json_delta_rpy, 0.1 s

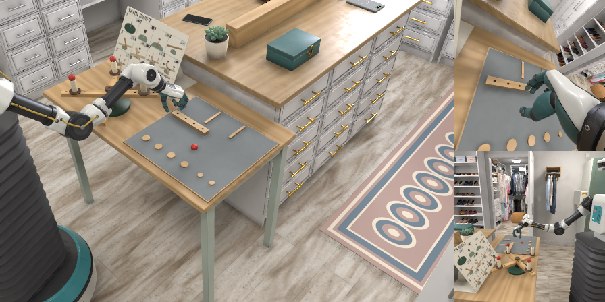R 572 -483 940, 0 0 -100, 79 -61 0, 40, tips 15 19 125, 24 74 125, 6 74 125, -10 40 66, -21 39 60. Base. Camera -651 -1319 2088, 65 32 -69, 45 -89 2

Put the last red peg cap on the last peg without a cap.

{"arm": {"position": {"x": -7.6, "y": -20.3, "z": -6.9}, "rotation": {"roll": 0.0, "pitch": 0.1, "yaw": 0.8}}}
